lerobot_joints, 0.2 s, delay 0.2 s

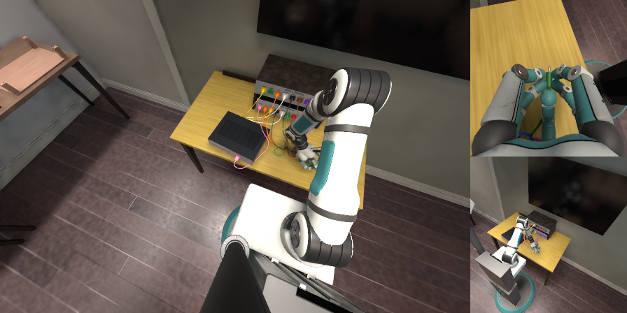R joints -13 50 113 129 -56 125, 457 -72 828, -18 -70 -69, -43 69 -58, 20, tips 0 -22 147, 21 -7 147, 9 7 144, 12 -17 93, -9 -6 144. Torso joints 714. Base. Camera -1 210 1637, 39 16 -91, 37 -93 0
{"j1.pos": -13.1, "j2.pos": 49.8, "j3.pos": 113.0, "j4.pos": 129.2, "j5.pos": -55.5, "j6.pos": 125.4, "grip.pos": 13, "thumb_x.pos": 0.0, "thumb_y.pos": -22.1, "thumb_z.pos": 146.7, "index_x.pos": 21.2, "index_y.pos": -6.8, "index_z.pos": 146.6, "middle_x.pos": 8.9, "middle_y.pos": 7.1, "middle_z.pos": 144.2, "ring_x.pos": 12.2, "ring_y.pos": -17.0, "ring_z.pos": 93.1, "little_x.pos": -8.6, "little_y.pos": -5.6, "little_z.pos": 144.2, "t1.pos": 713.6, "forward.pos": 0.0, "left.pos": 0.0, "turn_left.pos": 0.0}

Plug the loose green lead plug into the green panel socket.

{"j1.pos": -19.1, "j2.pos": 48.3, "j3.pos": 119.3, "j4.pos": 125.4, "j5.pos": -52.5, "j6.pos": 129.9, "grip.pos": 4, "thumb_x.pos": 0.0, "thumb_y.pos": -22.1, "thumb_z.pos": 147.0, "index_x.pos": 20.8, "index_y.pos": -6.3, "index_z.pos": 146.3, "middle_x.pos": -2.2, "middle_y.pos": -2.7, "middle_z.pos": 135.2, "ring_x.pos": 12.0, "ring_y.pos": -16.7, "ring_z.pos": 93.6, "little_x.pos": 4.3, "little_y.pos": 2.3, "little_z.pos": 135.3, "t1.pos": 713.5, "forward.pos": 0.1, "left.pos": 0.1, "turn_left.pos": 0.0}
